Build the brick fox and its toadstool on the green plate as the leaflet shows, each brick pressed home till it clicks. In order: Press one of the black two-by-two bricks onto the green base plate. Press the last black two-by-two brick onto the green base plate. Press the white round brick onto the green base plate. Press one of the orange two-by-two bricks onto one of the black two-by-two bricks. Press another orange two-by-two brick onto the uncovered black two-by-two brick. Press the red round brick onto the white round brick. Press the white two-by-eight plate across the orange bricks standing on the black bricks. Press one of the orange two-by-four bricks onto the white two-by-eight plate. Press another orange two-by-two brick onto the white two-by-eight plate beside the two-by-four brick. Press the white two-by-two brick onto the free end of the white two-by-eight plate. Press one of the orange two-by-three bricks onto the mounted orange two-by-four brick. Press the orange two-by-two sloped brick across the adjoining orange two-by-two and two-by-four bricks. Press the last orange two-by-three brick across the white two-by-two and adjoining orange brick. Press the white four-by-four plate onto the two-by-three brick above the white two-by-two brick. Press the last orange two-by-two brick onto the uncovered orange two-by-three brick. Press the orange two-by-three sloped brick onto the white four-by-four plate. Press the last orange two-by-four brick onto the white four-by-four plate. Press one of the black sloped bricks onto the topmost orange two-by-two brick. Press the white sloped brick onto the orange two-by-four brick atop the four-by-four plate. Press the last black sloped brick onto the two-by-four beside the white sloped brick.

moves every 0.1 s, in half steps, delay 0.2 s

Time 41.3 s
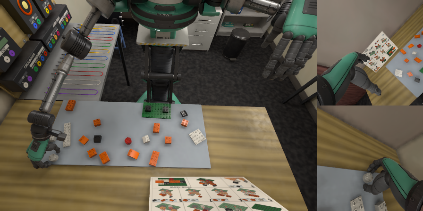C558 R385677287500600500455500411044t515517624i523576625m507576625r490540566l479540559e415604387 L571563326500600500528500596096t515512623i521394624m504394625r487393622l472396602e624570395

hold
R500502500t500503500i500497500m500498500
Rt500509500i500491500m500492500
Rt500502500i500499500m499499500
Rt500509498i500496499m499496499r500500499l500500499
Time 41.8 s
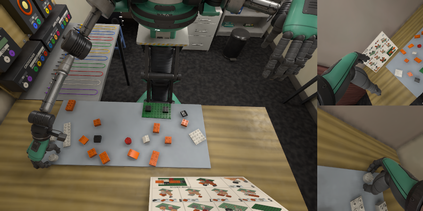C558 R385677286500600500455500411041t515519624i523575625m507575625r490540566l479540559e415604387 L571563326500600500528500596096t515512623i521394624m504394625r487393622l472396602e624570395

Rt500502500i500496500m500497500r500500501l500499500
Rt500503500i500495500
Rt500501501i500496500m500497501r500500501
R502496502i500499500m500499500
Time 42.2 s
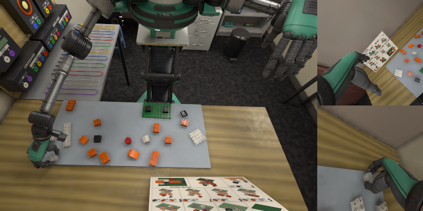C558 R385677286500600500455500411028t515525624i524568625m506569625r490540566l478539559e415604387 L571563326500600500528500596096t515512623i521394624m504394625r487393622l472396602e624570395

R507482505500498500500t501509498i500496499m500497499r500500498l501501499
R518468513500496500500t501517495i499493498m500493497r500500497l501501497
R538460526500486500500t501517495
R560462540500476500500i499491498m499491497r500500497l501500497e441504565
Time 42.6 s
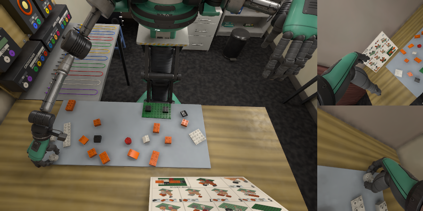C558 R387675287500600500456500410026t515527624i524567625m506568625r490540566l479539559e411605391 L571563326500600500528500596096t515512623i521394624m504394625r487393622l472396602e624570395

R577470549500472500500r500500497l500500498e443500566
R588478557500474498500t501514496r500500497l500500498
R594484560500476498500i499492498r500500497l500500498
R594486558500478498500t501513496i499493498m500493498r500500497l500501498
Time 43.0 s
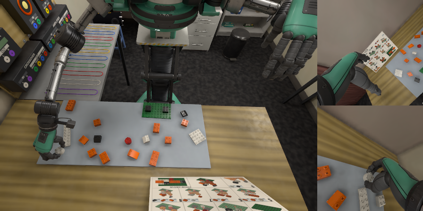C558 R400668296499600500471499404024t515528624i524566625m506568625r490540562l479540555e400605404 L571563326500600500528500596096t515512623i521394624m504394625r487393622l472396602e624570394

R594490558502480498500t501513497l500501498
R594492560502480498500i499494498r500501497l500501498
R594494560500482498500l500501498
R594496558500484498500t501512497m501494498
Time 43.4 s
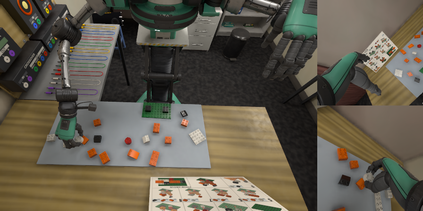C558 R420666308500600500486500401024t515527624i524566625m506568625r490540559l479540553e395605413 L571563326500600500528500596096t515512623i521394624m504394625r487393622l472396602e624570394

R594496558500484500500r499501499l500501499
R594498558502484500500i499495499
R594498560502484500500t501511497r499502499
R594496560500482498500e505508505
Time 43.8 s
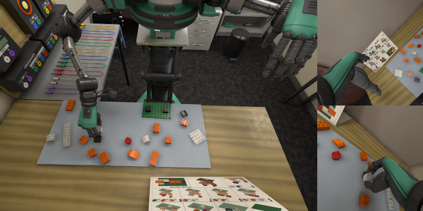C558 R440665321500600500498500400025t515527624i524566625m506568625r490541557l478542551e394606417 L571563326500600500528500596096t515512623i521394624m504394625r487393622l472396602e624570394

R594496558500482498500
R592496557500484500500
R594498560500484500500
R594498560500482500500
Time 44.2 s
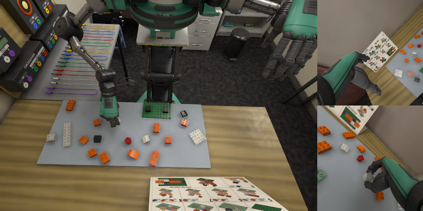C558 R462664335500600500511500401025t515527624i524566625m507568625r490543556l478542551e396610418 L571563326500600500528500596096t515512623i521394624m504394625r487393622l472396602e624570395

R594500560502482500500
R594502560502480500500
R594506558500476498500
R592510557500474498500e536528490
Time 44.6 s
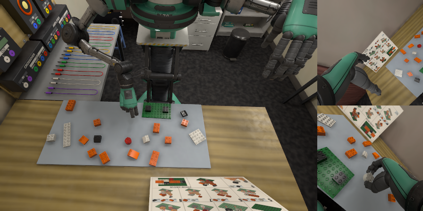C558 R479664346500600500523500403025t515527624i524566625m507568625r490543556l478542551e403617417 L571563326500600500528500596096t515512623i521394624m504394625r487393622l472396602e624570395

R584516554500474500500
R572522546500474500500
R553530535502482500500
R533530522500490500500
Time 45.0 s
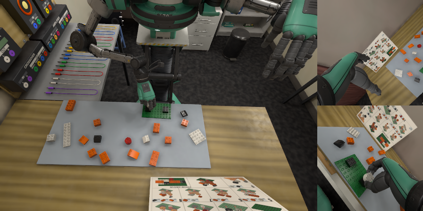C558 R499667359500600500542500409025t515527624i524566625m507568625r490543556l478542551e410623416 L571563326500600500528500596096t515512623i521394624m504394625r487393622l472396602e624570395

R516522511
R505514505
R502506500
hold
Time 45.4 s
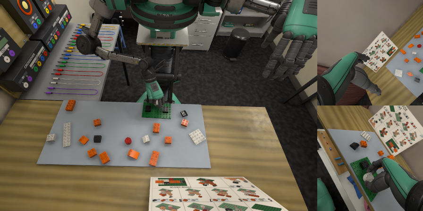C558 R504672362500600500546500411025t515527624i524566625m507568625r490543556l478542551e413625417 L571563326500600500528500596096t515512623i521394624m504394625r487393622l472396602e624570395

Rt502512497i498494499
hold
hold
R499504504498498500500
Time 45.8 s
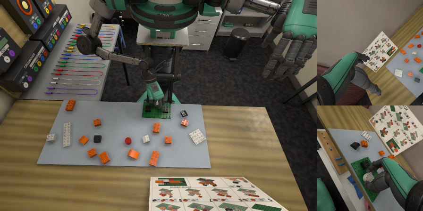C558 R504672362500600500546500411025t516527624i524566625m507568625r490543556l478542551e413625417 L571563326500600500528500596096t515512623i521394624m504394625r487393622l472396602e624570395

R499510508
R499510508498498500500t500511497i499495498m500495498
R500506502
R500504498
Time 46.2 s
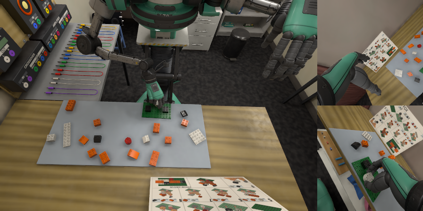C558 R504674363500600499547499412025t516527624i523566626m507568625r490543556l478542551e413625418 L571563326500600500528500596096t515512623i521394624m504394625r487393622l472396602e624570395

R500506498t501512497i499494499m500494498
R498506498t501514497i499493499m500493498
R498506500t501515496
Ri499493498
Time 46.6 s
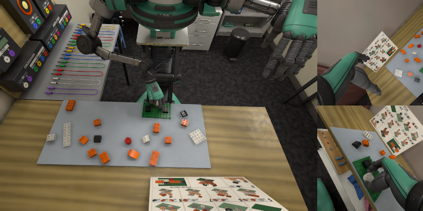C558 R504675363500600499547499412025t516527624i523566625m507568625r490543556l478542551e413625418 L571563326500600500528500596096t515512623i521394624m504394625r487393622l472396602e624570395

Rt501513497i499494498
Rt501512497
Rm499494498
Ri499495499
hold
R498504500
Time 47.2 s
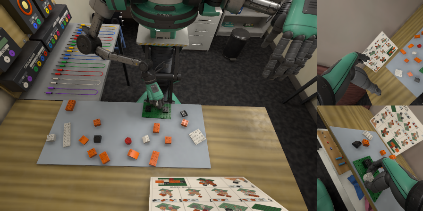C558 R504675363500600498547498412025t515527624i524566625m506568625r490543556l478542551e413625418 L571563326500600500528500596096t515512623i521394624m504394625r487393622l472396602e624570395

R498510500
R498516500
R496520501
R496520501
R496522501
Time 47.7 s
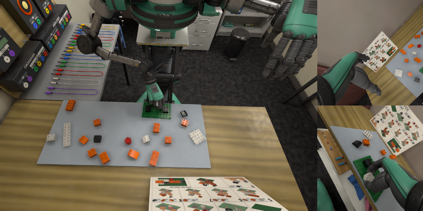C558 R504676363501600498548497412025t515527624i523566625m506567625r490543556l478542551e413625418 L571563327500600500528500596096t515512623i521394624m504394625r487393622l472396602e624570395

Rt501514497i499494499
Rt501515496m500494498
Ri499493498
R493520503t501512497i500495499m500495499
R496510501t500504499i500498500m500499500
R498502502t500499500i500501500m500501500
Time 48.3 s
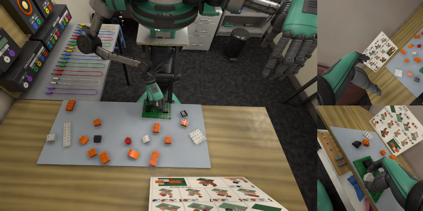C558 R504676363502600497547497412025t515526624i523565625m506567624r490543556l478542551e412625419 L571563327500600500528500596096t515512623i521394624m504394625r487393622l472396602e624570395

R500498500t500498500m500501500
Rt500498500i500502500m500502500
R498496500t500498500i500502500m500502500
R500492500t500494500i500507500m500506500r500499501l500499501
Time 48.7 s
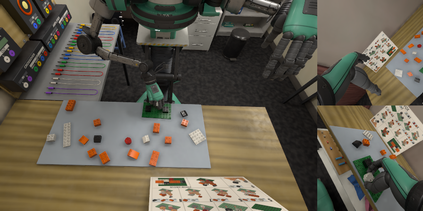C558 R504676363500600498547499412029t515524624i524567625m506569625r490543556l478542551e413626418 L571563326500600500528500596096t515512623i521394624m504394625r487393622l472396602e624570395

R501476496i500508500r501497503
R504460488500494500500m500504500r500498506l501498505
R506458477500484500500r500499504l501499503
R510464465502472500500m500501500r500500503l501499506
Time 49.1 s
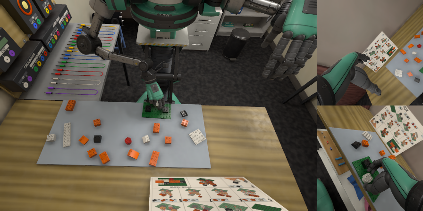C558 R504670361500600498550498413041t515519624i524575625m506575625r490540560l478540554e413625417 L571563326500600500528500596096t515512623i521394624m504394625r487393622l472396602e624570395

R511472455502464500500r500500502e494470446
R513478447500462500500r500500502l500499504
R516482438500462500500r500500502l500500502
R519486430502460500500r500500502l500500501
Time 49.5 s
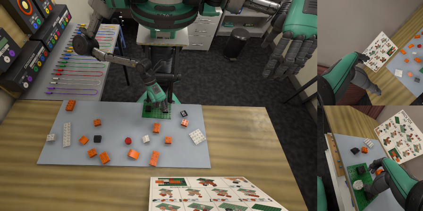C558 R506665351500600499570499429042t515518624i524576625m506575625r490540563l478539559e412620407 L571563326500600500528500596096t515512623i521394624m504394625r487393622l472396602e624570395

R520488424502460500500r500500502
R521490420500460500500r500500502
R523492421500460498500
R523492423502460498500
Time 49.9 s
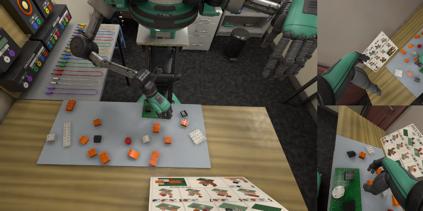C558 R510663337500600500586500449042t515518624i524576625m506575625r490540565l478539559e418614394 L571563326500600500528500596096t515512623i521394624m504394625r487393622l472396602e624570395

R520492426500462500500
R519494432500462500500
R515500442500464500500
R514504452500468500500
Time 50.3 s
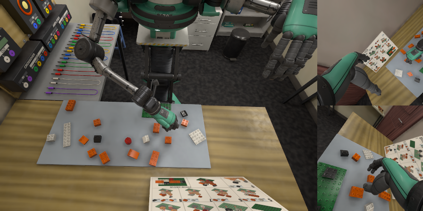C558 R515662321500600500597500475042t515518624i524576625m506575625r490540566l478539559e430609382 L571563326500600500528500596096t515512623i521394624m504394625r487393622l472396602e624570395

R511512459500476500500
R508516465500486500500
R504516478
R502512490
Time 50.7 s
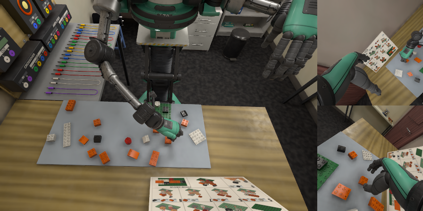C558 R517664311500600501600500493042t515518624i524576625m506575625r490540566l478539559e443606376 L571563326500600500528500596096t515512623i521394624m504394625r487393622l472396602e624570395

R500506498498500500500
hold
hold
hold
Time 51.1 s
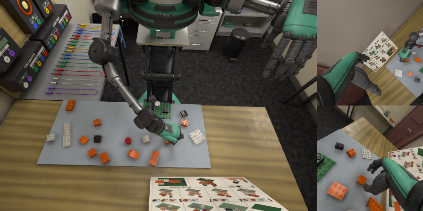C558 R518665311500600500600500493042t515518624i524576625m506575625r490540566l478539559e445606376 L571563326500600500528500596096t515512623i521394624m504394625r487393622l472396602e624570395

hold
R498524502
R498546502
R498552502
R500542500
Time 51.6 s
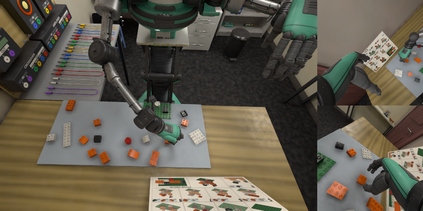C558 R517670311500600500600500493042t515518624i524576625m506575625r490540566l478539559e447607377 L571563326500600500528500596096t515512623i521394624m504394625r487393622l472396602e624570395

R500532500
R500520500
R500508500
hold
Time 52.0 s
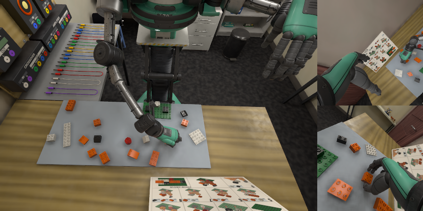C558 R517677311500600500600500493042t515518624i524576625m506575625r490540566l478539559e450609377 L571563326500600500528500596096t515512623i521394624m504394625r487393622l472396602e624570395

hold
R500500500t500502500i500498500m500498500
R500502500t500504500i500496500m500496500
Rt500504500
Rt500504500i500496500m500496500
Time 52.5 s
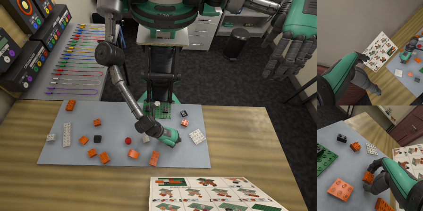C558 R517678311500600500600500493039t515520624i524574625m506574625r490540566l478539559e450609377 L571563326500600500528500596096t515512623i521394624m504394625r487393622l472396602e624570395

Rt500503500i500496500m500496500
Rt500503500
Rt500503500i500497500m500496500
R500494500t499500500i500496500m501496500
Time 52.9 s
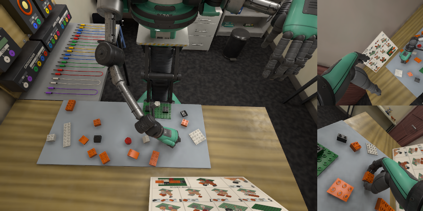C558 R517678311500600500600500492031t515523624i524569625m506569625r490540566l478539559e450609378 L571563326500600500528500596096t515512623i521394624m504394625r487393622l472396602e624570395

R499478504t500499500m500501500
R498460512t500508498i500498499m500498499r500500499
R497446534500498500500t502518496i499496499m500495498r500500497l501500497e440498507
R496444560t502525493i499493498m500490497e423502514
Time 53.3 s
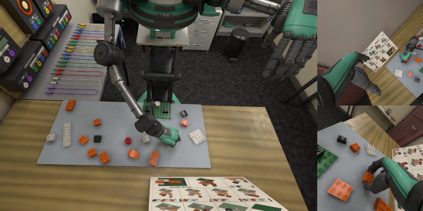C558 R517674312500600500600500493030t515523624i524567625m506568625r490540566l478539559e447609378 L571563326500600500528500596096t515512623i521394624m504394625r487393622l472396602e624570395

R496452586t502521494i499491498r500500497
R496466603t502521494i499488497m499488496r500500497l501500498
R494474611t502520494l500500498
R494480611500498500500r500500497l500500498
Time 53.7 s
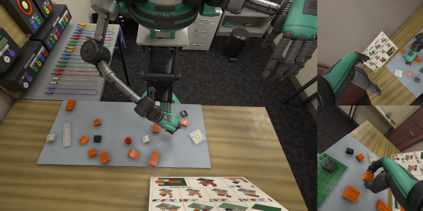C558 R516664328500600500600500494026t515527624i524568625m506568625r490540562l479539556e430610383 L571563326500600500528500596096t515512623i521394624m504394625r487393622l472396602e624570394

R496494603t502521494i498489497r500500497l500500498
R498512589
R499528559r500501498l500501498
R499536532
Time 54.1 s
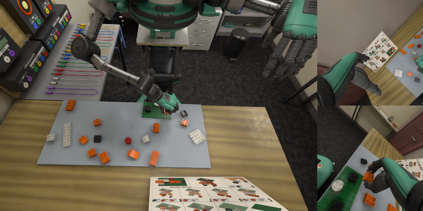C558 R515663349500600499600500494026t516526624i523568625m506567625r490540559l479539554e419613391 L571563326500600500528500596096t515512623i521394624m504394625r487393622l472396602e624570394

R500530514
R499518504r500501499l500501499
hold
R500502500
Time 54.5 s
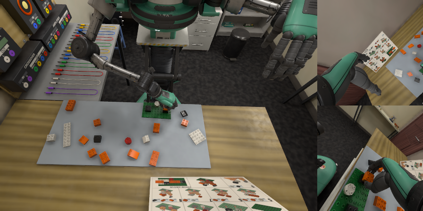C558 R515668354500600500600500494026t516526624i523568625m506567625r490541558l478541552e418615394 L571563326500600500528500596096t515512623i521394624m504394625r487393622l472396602e624570394

Rr499501499l500501499
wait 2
R498502502502498498500
R495506505502496498500
R495506503
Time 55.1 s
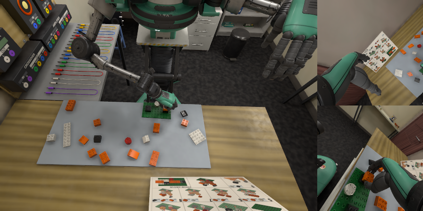C558 R515669354501600500600500495026t516526624i523568625m506567625r490542556l478542551e418615394 L571563326500600500528500596096t515512623i521394624m504394625r487393622l472396602e624570394

R498506502
R500506500
R502506500
R502504498
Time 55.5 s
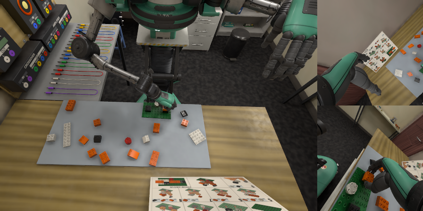C558 R514670354501600501600499496026t516526624i523568625m506567625r490542556l478542551e418615394 L571563326500600500528500596096t515512623i521394624m504394625r487393622l472396602e624570394

R500504498
R500504498
hold
hold
R500510500t501525492i499488497m500488495r500501499
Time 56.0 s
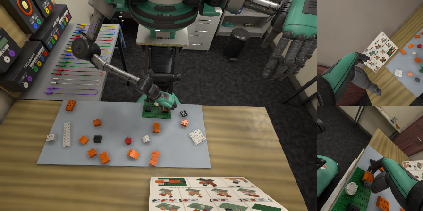C558 R515671354501600501600499496026t516526624i523567625m506567625r490542556l478542551e419615394 L571563327500600500528500596096t515512623i521394624m504394625r487393622l472396602e624570394

R498514500t501527491i499487496m500487495
R498520502
R496520501
R496520501t501528490
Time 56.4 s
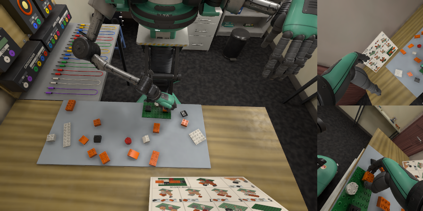C558 R515672354501600501600499496026t516526624i524567625m506567624r490543556l478542551e419616395 L571563327500600500528500596096t515512623i521394624m504394625r487393622l472396602e624570394

hold
hold
R498512500t501515496i499494498m500494498
R500504500t500500501i500500501m500500501
R500502500t500499500i500501500m500501500
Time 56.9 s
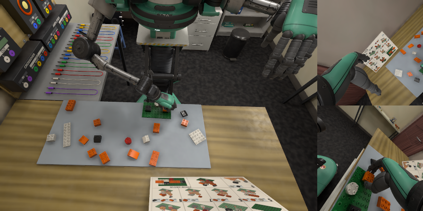C558 R515672354502600500600498496026t516526624i524567625m506567624r490543556l478542551e419616395 L571563327500600500528500596096t515512623i521394624m504394625r487393622l472396602e624570394

R500500500t500499500i500501500m500501500
R500498500t500499499i500502499m500502499
R500492500t500498500i500503500m500503500e497492495
R502476498t500494500i500506500m500506500r500499504l501498502
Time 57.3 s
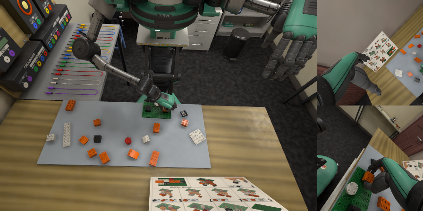C558 R515672354501600501600499496031t516523624i524569625m507569625r490543556l478542551e419616394 L571563326500600500528500596096t515512623i521394624m504394625r487393622l472396602e624570394

R507460493500502500500m500506501l500499503
R526454480500512500500t499496500r500498507l501498506
R546454467500524500500r500499504l500499504
R567468452500530500500
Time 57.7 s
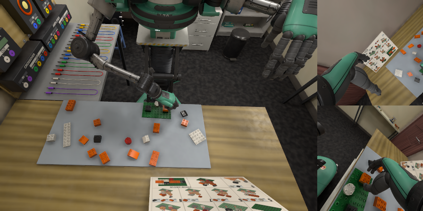C558 R517665352501600501600499493042t516518624i524575625m507575625r490541560l478541554e420614392 L571563326500600500528500596096t515512623i521394624m504394625r487393622l472396602e624570394

R580484442498532500500i500501501r500500502l500500502
R580498442498532502500r500500502
R571504451498528502500r500500502
R550514464498518500500r500500502l501500501
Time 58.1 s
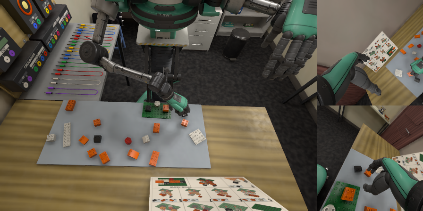C558 R532661341500600501596500471043t515517624i524576626m507575625r490541564l478540558e434615385 L571563326500600500528500596096t515512623i521394624m504394625r487393622l472396602e624570394

R532522475498510500500
R516522486l500500501
R507514495l500499501
R500508500
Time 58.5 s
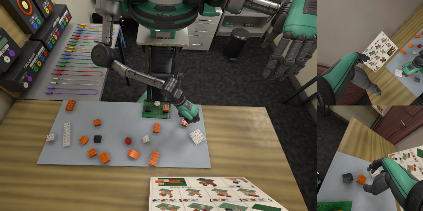C558 R540665335500600500593500462043t515517624i524576626m507575625r490541565l479540559e444615383 L571563326500600500528500596096t515512623i521394624m504394625r487393622l472396602e624570394

hold
hold
hold
hold
R498522502
